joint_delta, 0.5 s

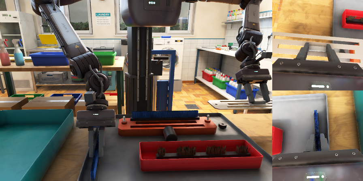R joints 49 63 -100 88 -6 -33 -69, 507 -389 42, 57 -17 -81, -28 -96 0, 14. L joints 77 59 -122 102 -10 -24 -83, 533 229 128, 58 -20 -79, -33 -94 0, 49. Torso joints 885. Base. Camera 945 -440 366, -88 35 -31, 37 93 0

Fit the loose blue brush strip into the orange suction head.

R499489491484507505503507 L500500500500500500500490
